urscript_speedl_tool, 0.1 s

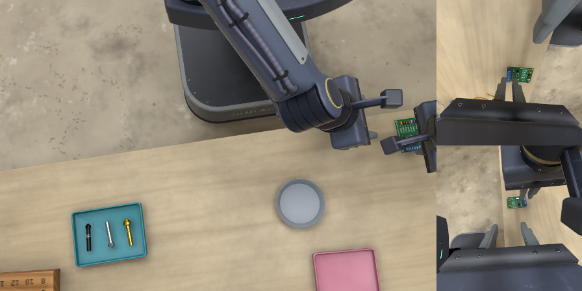R 270 705 170, 64 76 8, 13 0 -99, 49. L 379 732 129, 19 98 3, -14 0 99, 13. Camera 777, 1 99 17, 100 -1 0

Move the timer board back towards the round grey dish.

speedl(in_tool([-0.203, -0.010, -0.206, -0.01, -0.15, 0.01]), a=5) # right
rq_move(140) # right
speedl(in_tool([0.019, -0.005, -0.016, 0.04, -1.10, 0.07]), a=5) # left
rq_move(226) # left
